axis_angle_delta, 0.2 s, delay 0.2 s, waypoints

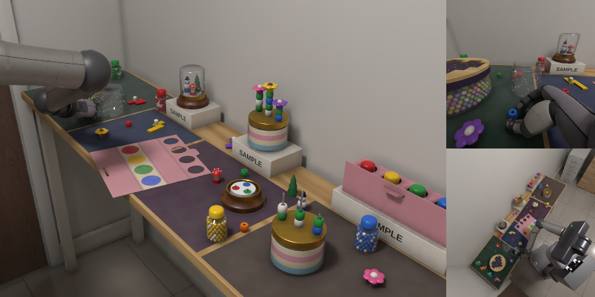R 320 299 18, 0 73 -68, 100 0 0, 14, tips 13 21 105, 13 58 105, 6 37 62, -8 34 55. Base. Camera 257 -1094 609, 30 83 -47, 94 -34 1

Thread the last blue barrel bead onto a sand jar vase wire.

position: 0.1 0.2 -0.6; rotation: 0.54 -0.22 -0.81 0.1; gripper: 0.5; thumb: 0.0 0.7 0.0; index: 0.0 -0.5 0.1; middle: 0.0 0.0 0.0; ring: 0.0 0.0 -0.1
base: 0.0 0.0 0.0
